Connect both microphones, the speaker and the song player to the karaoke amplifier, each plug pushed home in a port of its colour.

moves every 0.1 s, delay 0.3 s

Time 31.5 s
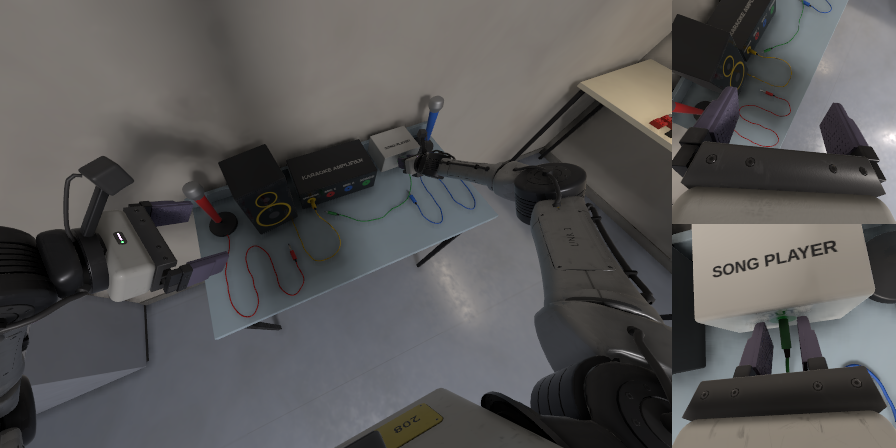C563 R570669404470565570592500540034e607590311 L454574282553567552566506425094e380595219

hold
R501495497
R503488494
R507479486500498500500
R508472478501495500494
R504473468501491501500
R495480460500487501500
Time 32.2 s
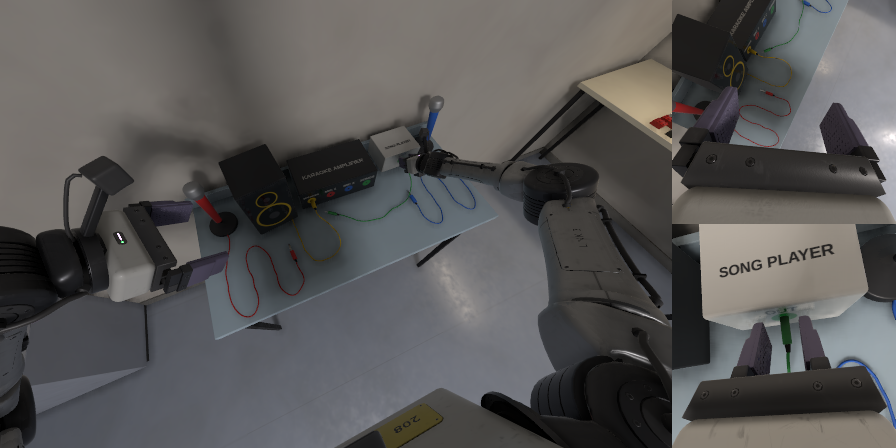C563 R571664401469565569591500541034e613587309 L454574282553567552566506425094e381595219

R481491457500484501500
R469499458500483501500
R462504458500483501500
R461505459501484501500
R462505460501484501500
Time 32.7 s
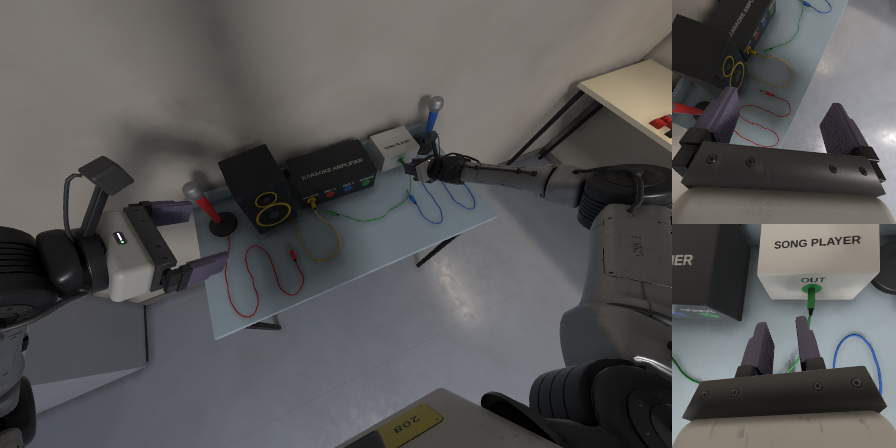C563 R565656382453564561579500561028e628579301 L454574282553567552566506425094e380595219

R462505460500484501500
R461504462500483501500
R461505463501483500500
R463504466501483500500
R463504470500484501500
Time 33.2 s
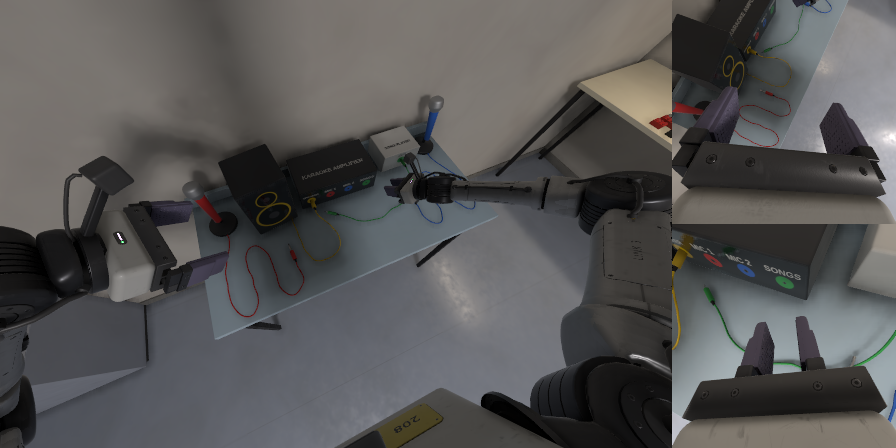C563 R545658360436562545558501581028e628581300 L454574282553567552566506425094e380595219

R459503476500486501500
R454505481500488501500
R455508490500490501500
R460510499500491500500
R473510504501494500500
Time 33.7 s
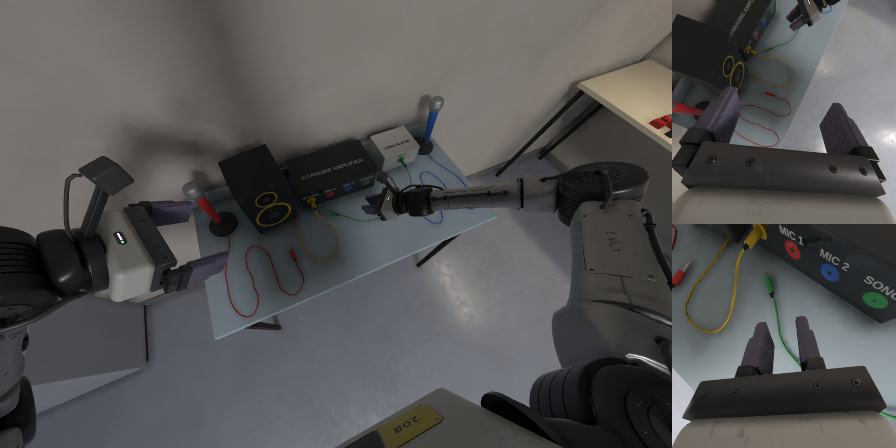C563 R523660345426561527534500594028e618583307 L454574282553567552566506425094e380595219

R485509503
R495506500
hold
hold
hold
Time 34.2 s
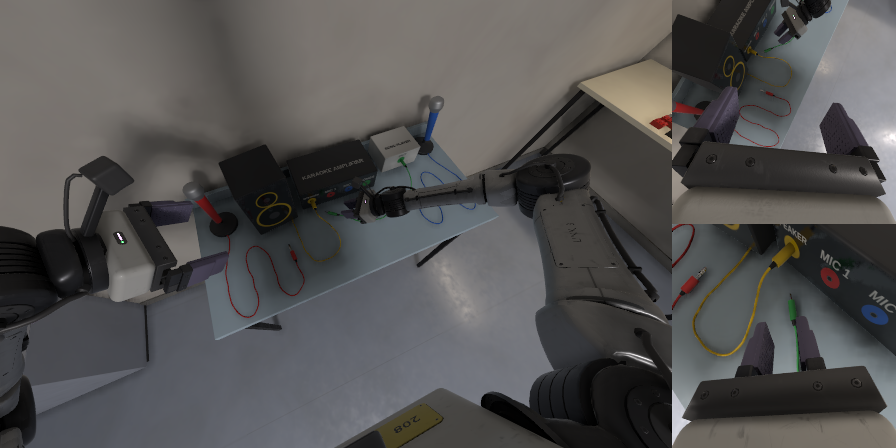C563 R510665345423561520525499597028e606586313 L454574282553567552566506425094e380595219

R497505502
R492511505
R485519509499500500500
R480524511
R481523510
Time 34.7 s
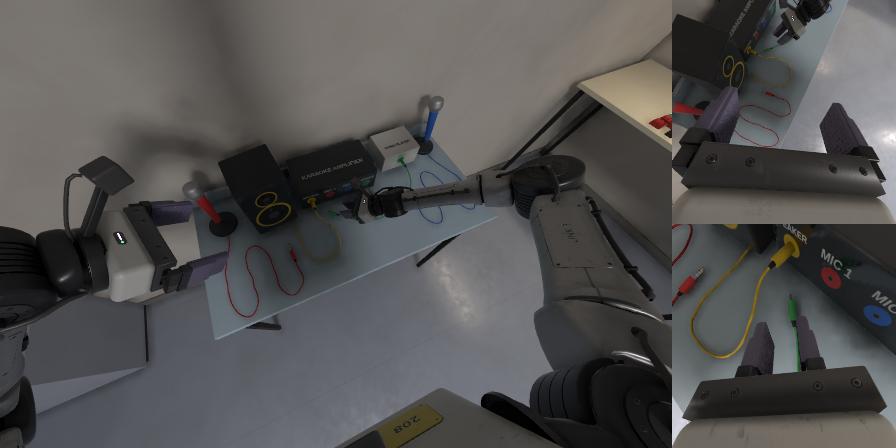C563 R509667347423561521525499597028e603588314 L454574282553567552566506425094e380595219

R486519507
R491513505
R494510503
R497505502
hold
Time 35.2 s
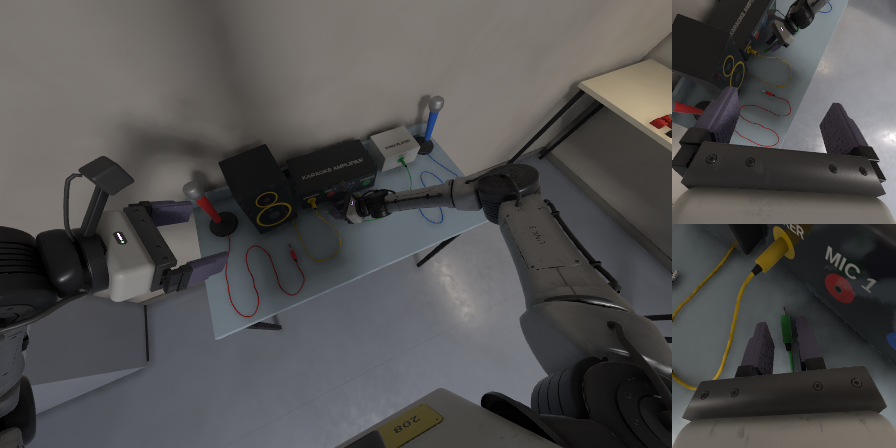C563 R500678351423561520525500597028e592596315 L454574282553567552566506425094e380595219

hold
R500500500500500500472
hold
hold
hold
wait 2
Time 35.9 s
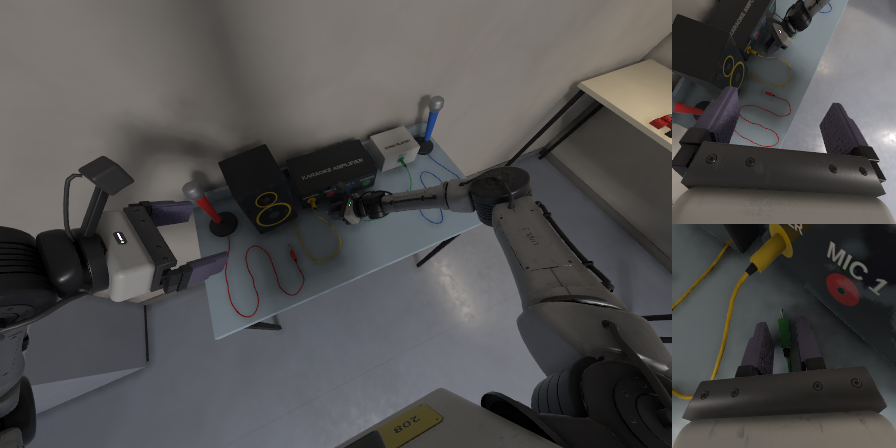C563 R500679351423561520525500597023e590597315 L454574282553567552566506425094e380595219

hold
hold
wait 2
R500495500
R502488500500501500500
R507482500500504500500
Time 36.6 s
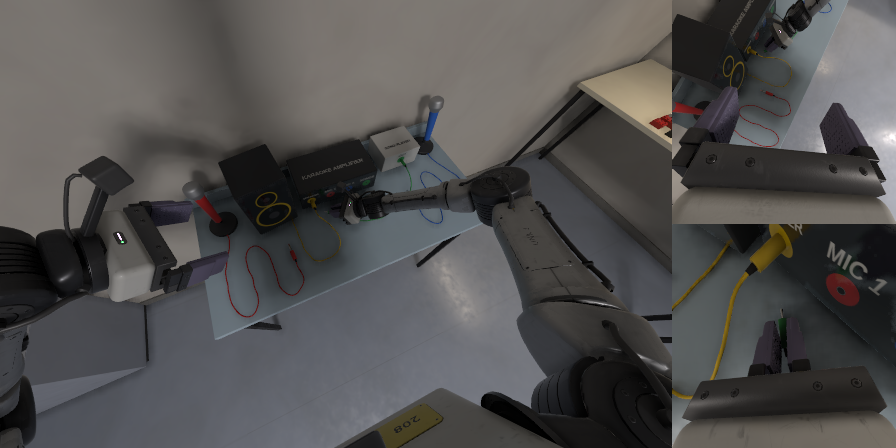C563 R500679351423561520525500597011e590597315 L454574282553567552566506425094e380595219

R513481500500507500500
R519486500500512500500
R523492500500516500500
R527495500500518500500
R528496500500518500500
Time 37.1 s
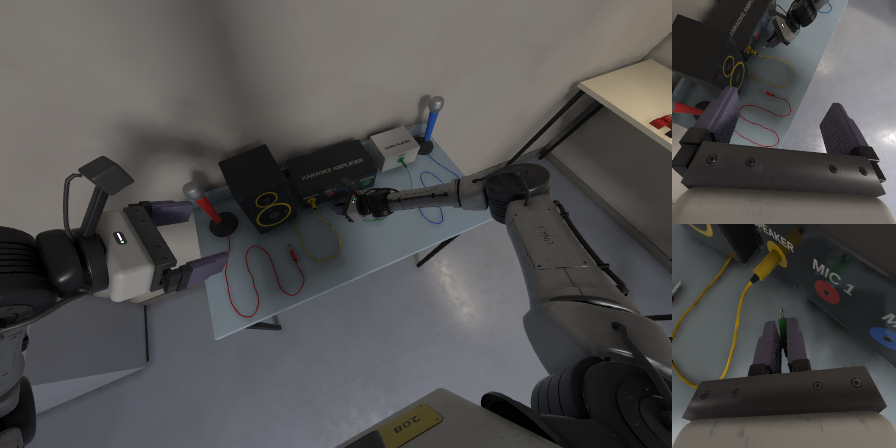C563 R505671351426561528536500593011e600595313 L454574282553567552566506425094e380595219

R528497501500518500500
R527498502500518500500
R525498503500518500500
R523498504500518500500
R523497506500518500500
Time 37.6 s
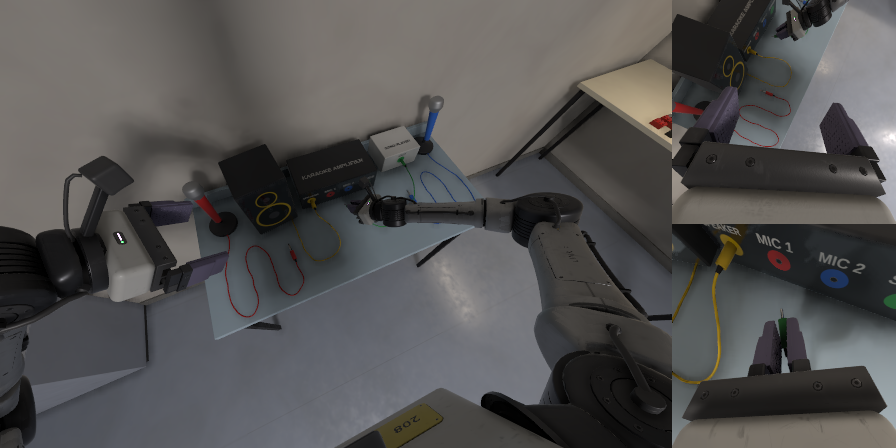C563 R519669352439561551564500577011e615604301 L454574282553567552566506425094e380595219

R523497510501519500500
R519498517501518500500
R513499522500518500500
R507500524500516500500
R502501522500512500500
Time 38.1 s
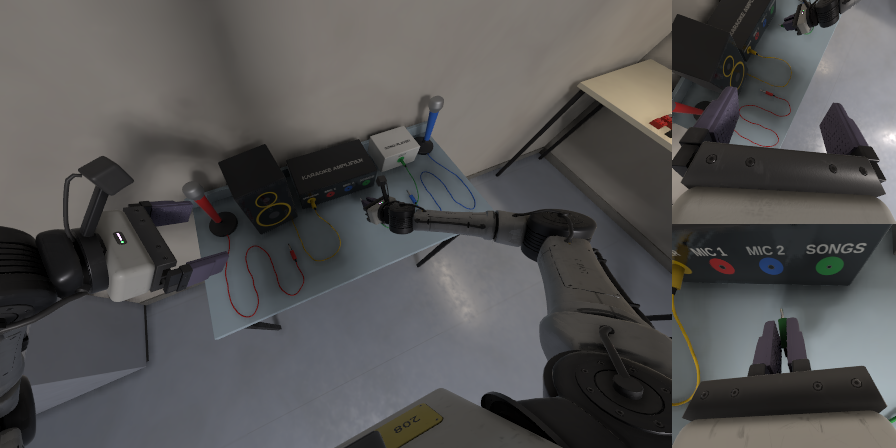C563 R531668357460561568586500551011e619607296 L454574282553567552566506425094e380595219

R499503518500507500500
R498504514
R499502508
hold
hold
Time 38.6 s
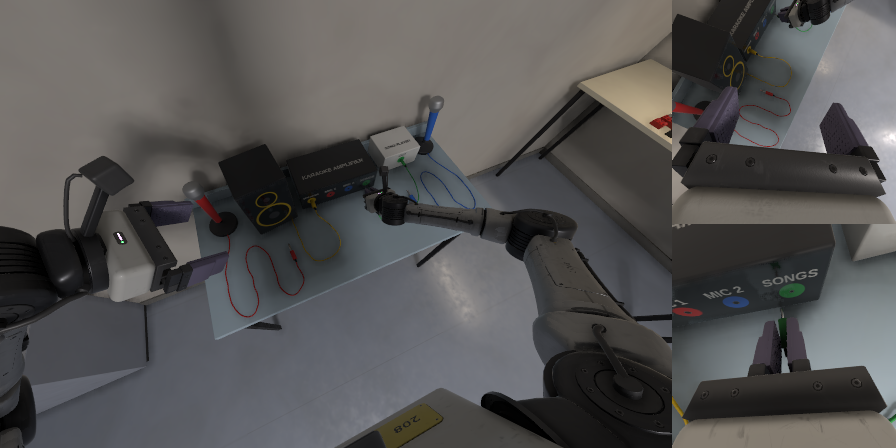C563 R533669367473561574594500534011e613611298 L454574282553567552566506425094e380595219

hold
R501501502
R503501504
R503500505
R504500505
R504500505
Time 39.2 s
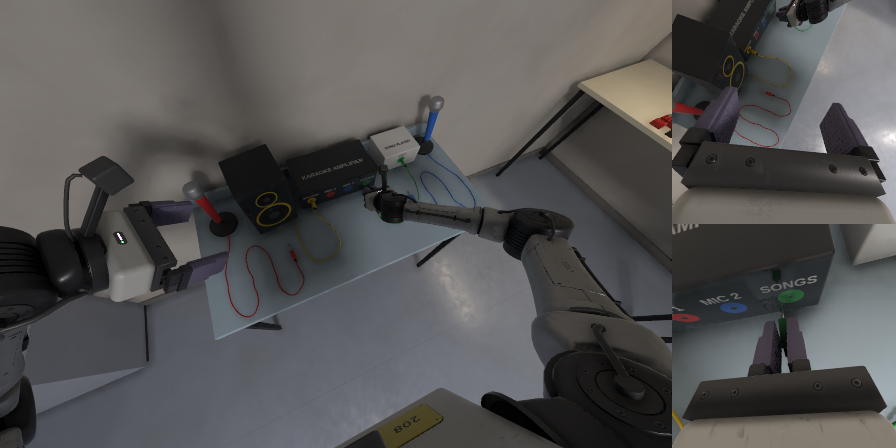C563 R533669368473561574594500534011e613610299 L454574282553567552566506425094e380595219

R503501505500499500500
R501500505
R499500506
R498500506
R497500506
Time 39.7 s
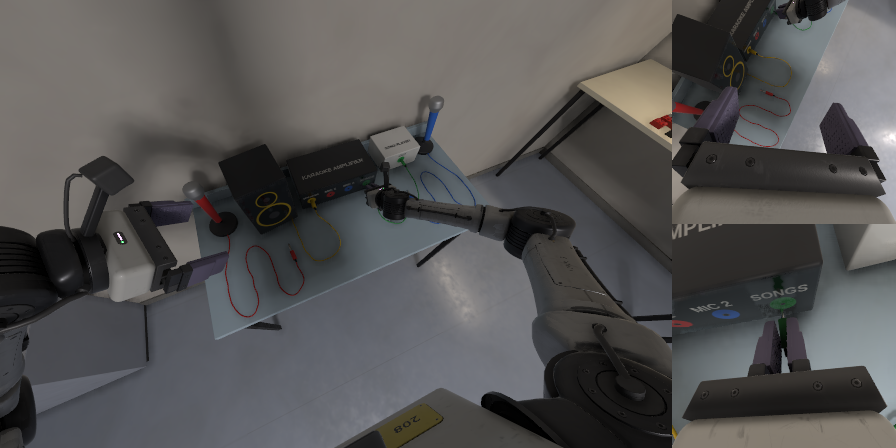C563 R535669371472561574594500535011e613610299 L454574282553567552566506425094e380595219

R497499506
R497499507
R497498508501500500500
R497498508
R496498509
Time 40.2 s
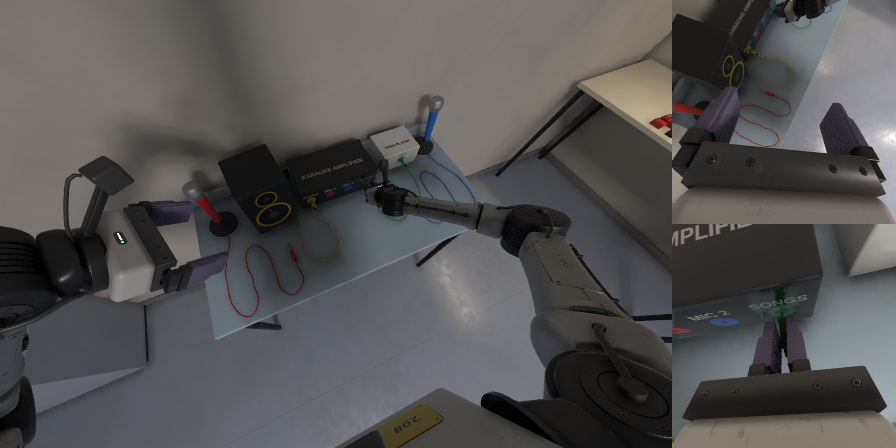C563 R534669374472561574594500535010e611609301 L454574282553567552566506425094e380595219

R496497511
R495497513
R495496514
hold
hold
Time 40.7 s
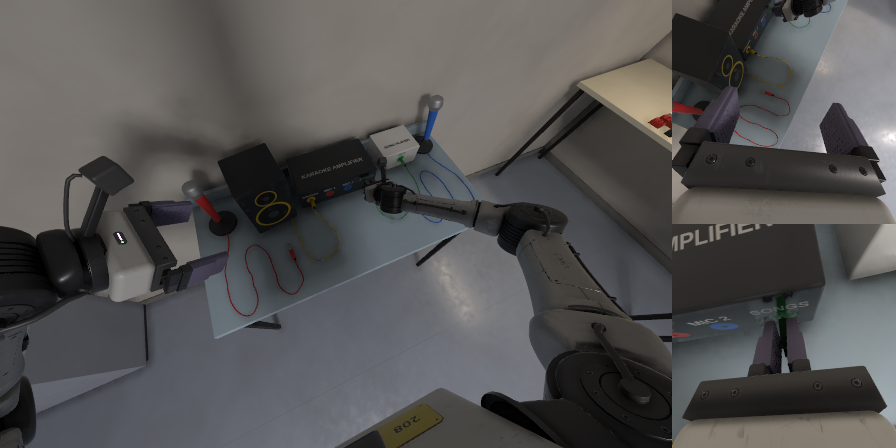C564 R533669376472562573594500535011e609609302 L454574282553567552566506425094e380595219

hold
hold
R498499503501500500500
R499500500500500500500
R500500498
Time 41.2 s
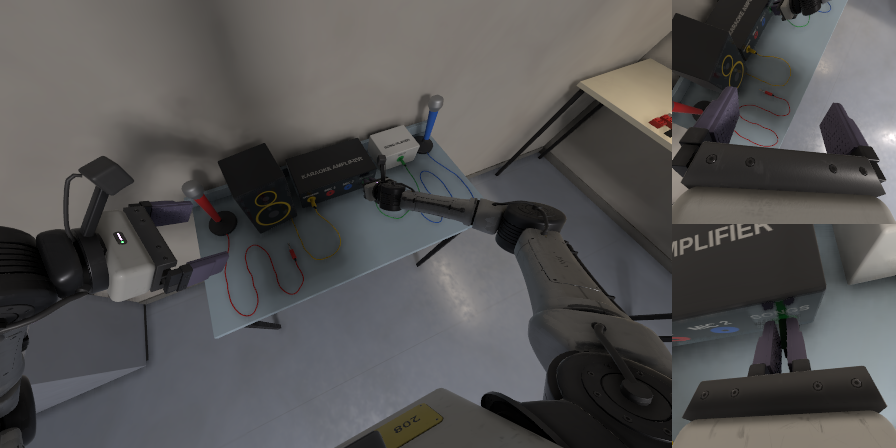C564 R533669377473562573594499535010e608609302 L454574282553567552566506425094e380595220

R500500498500500500524
hold
hold
hold
hold
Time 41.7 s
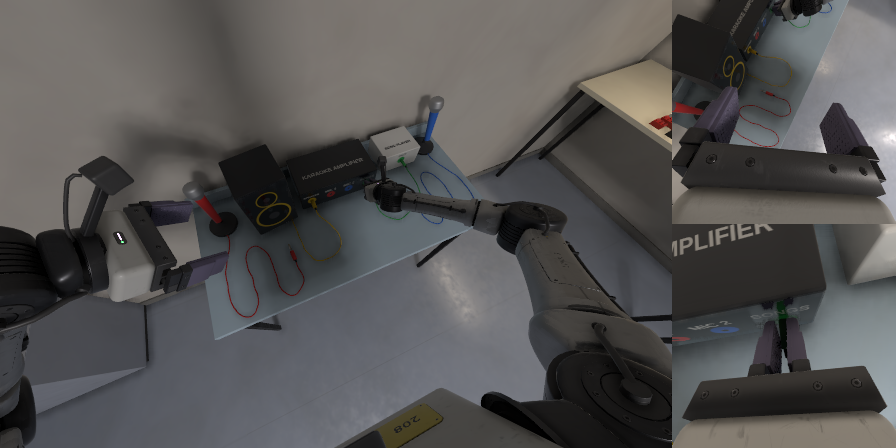C563 R533669376473562573594499535011e609609302 L454574282553567552566506425094e380595219

hold
hold
hold
R501496497
R502489494
R506480487
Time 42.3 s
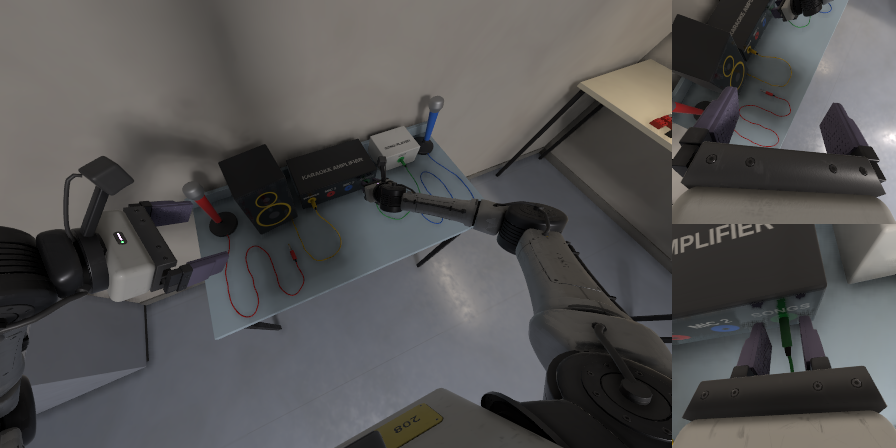C563 R533669376473563573594499535034e609609302 L454574282553567552566506425094e380595219

R510473480
R518474473500499500500
R527480471
R538491474499498500500
R545500480
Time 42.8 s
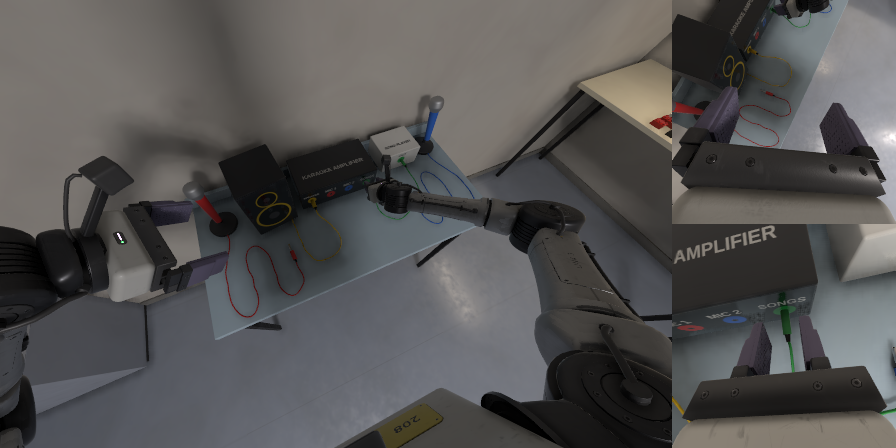C563 R536660369473562573594499535034e619603299 L454574282553567552566506425094e380595219

R549506484499498501500
R549507485
R549508485500499500500
R548508486500499500500
R543510489
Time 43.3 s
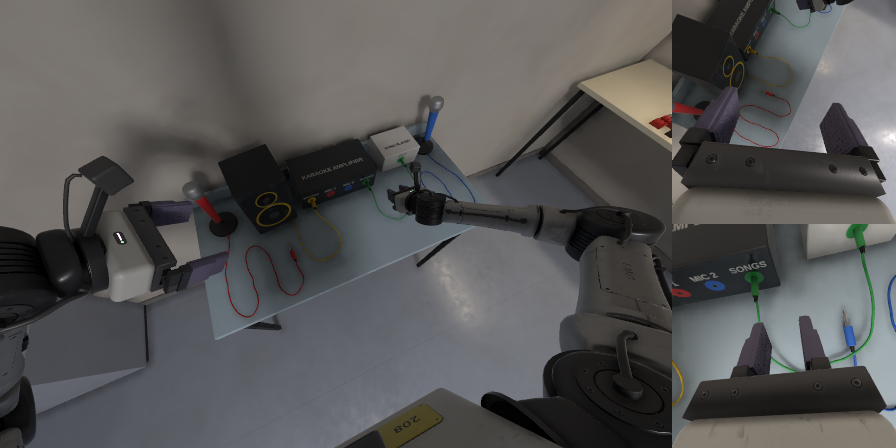C563 R558658357470563572592500538034e638592287 L454574282553567552566506425094e380595219

R536513494499499500500
R521513500
R508511505
hold
hold
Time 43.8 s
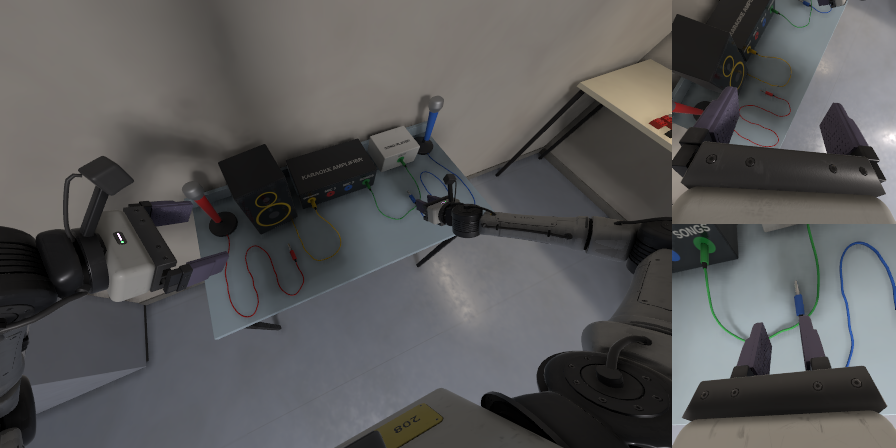C563 R581663352469564571592500540034e646584279 L454574282553567552566506425094e380595219

R501500500
hold
hold
hold
R500505502500500500480
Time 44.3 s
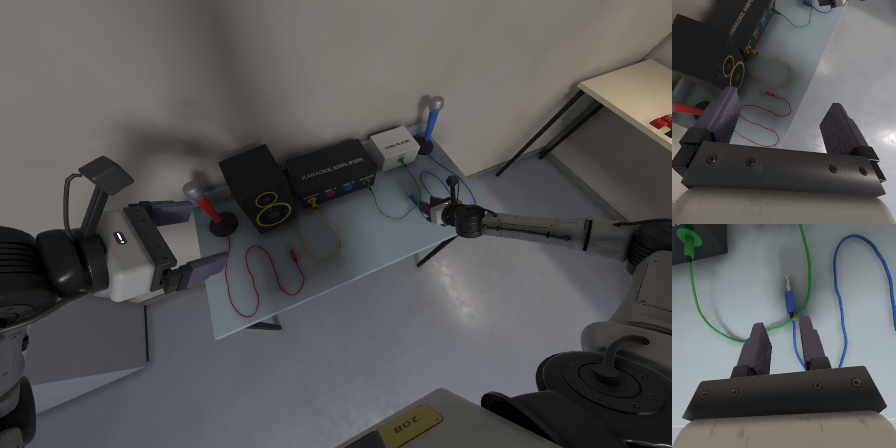C563 R582665353469564571592500540034e646586279 L454574282553567552566506425094e380595219

R500511505
R500518507501500500500
R500523508
R500522506
R500517504
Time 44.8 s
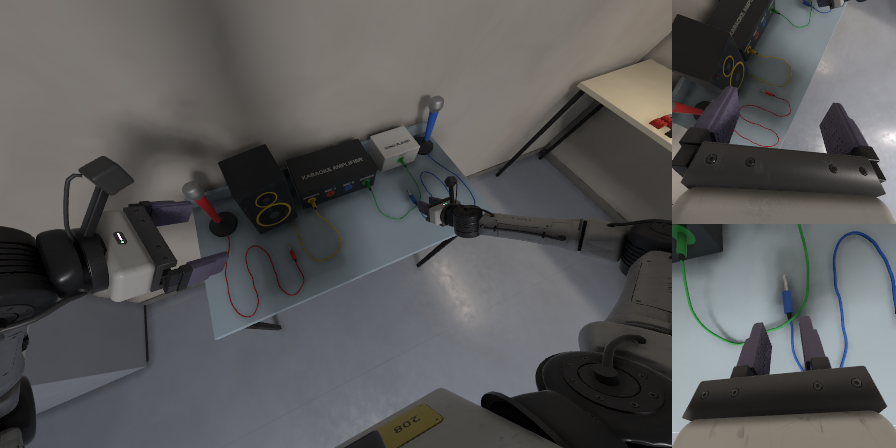C563 R582670355469563571592500540034e644589280 L454574282553567552566506425094e380595219

R501513502
R501511500
R500507499
hold
hold
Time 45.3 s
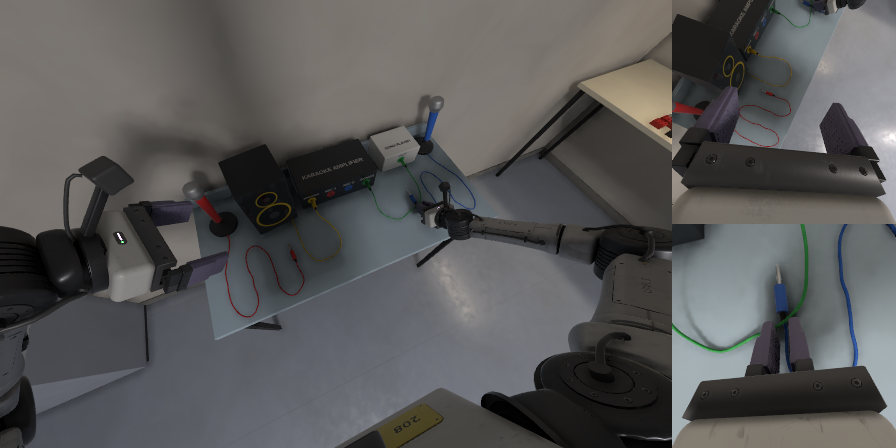C563 R582679357469563571592500540014e641596281 L454574282553567552566506425094e380595219

R500501500500500500486
hold
hold
hold
hold
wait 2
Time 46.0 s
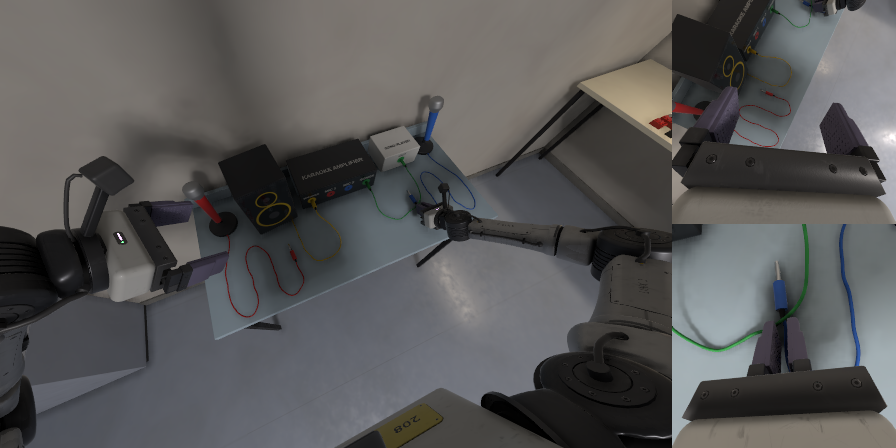C563 R582679357469563571592500540003e641596281 L454574282553567552566506425094e380595219

hold
R502501495
R504501490
R508501483
R511501479499501499500
R512501478
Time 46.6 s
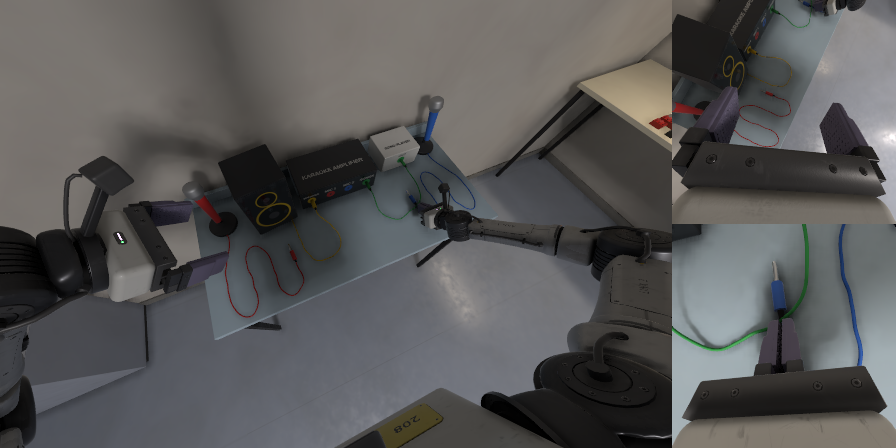C563 R582679356469562572592500540002e642596280 L454574282553567552566506425094e380595219

R512501479
R511501480
R510501481499500500500
R509501482
R510501483
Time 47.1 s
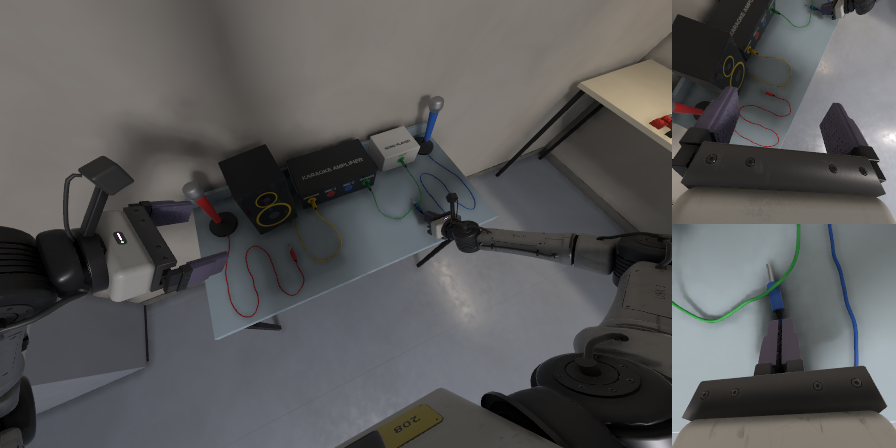C563 R588679346470563572592499539002e646592275 L454574282553567552566506425094e380595219

R508501484
R507501487499500500514
R504501492
hold
hold
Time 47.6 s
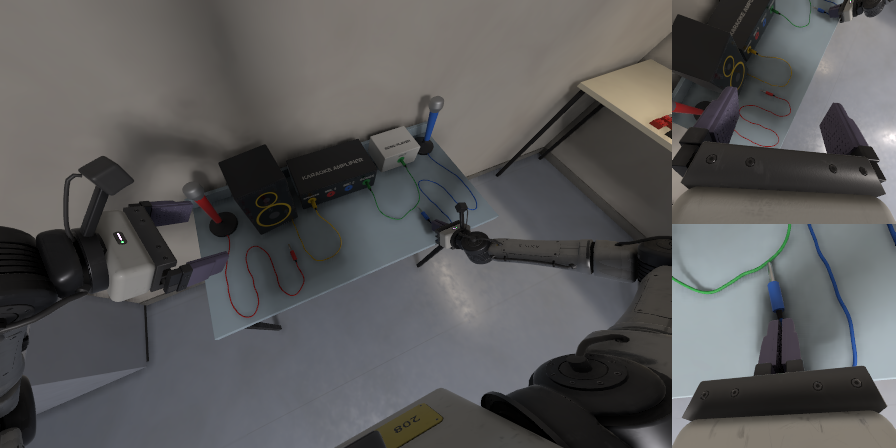C563 R592679338470563571592500539002e649588272 L454574282553567552566506425094e380596219

hold
hold
R504500501
R503495501
R501487501500500499518
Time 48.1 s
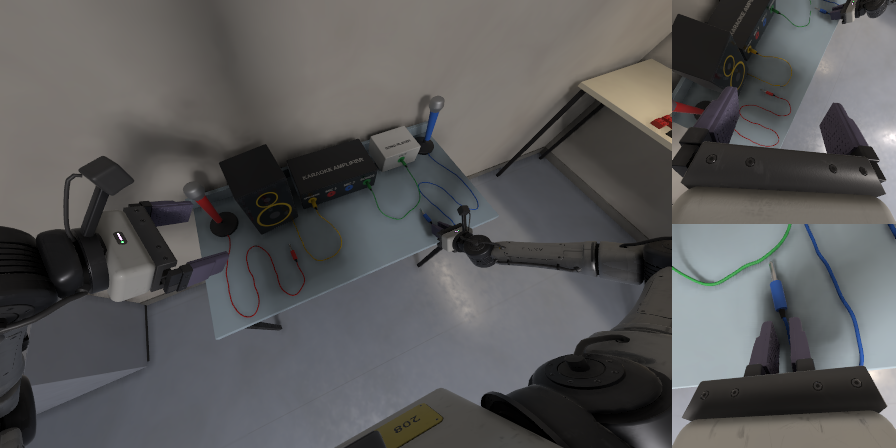C563 R592679336469563571592501539016e650587272 L454574282553567552566506425094e381596219

R500476501
R500470500500500500500
R500473500
R500482499
R499491499
